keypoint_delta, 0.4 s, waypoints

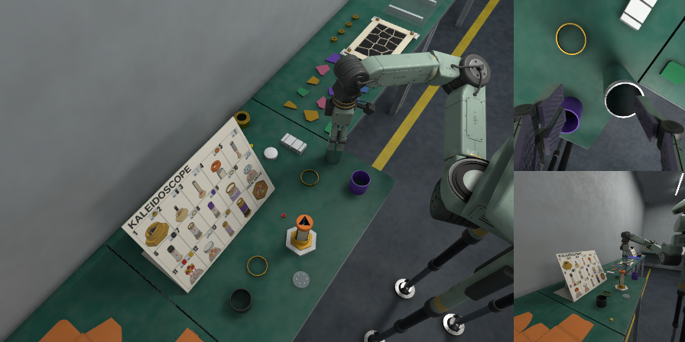R 212 913 685, 0 100 -1, 13 1 99, 74. Base. Camera 1088, -2 85 52, 100 3 0

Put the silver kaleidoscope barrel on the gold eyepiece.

R518506529500501502500499502 B500500500
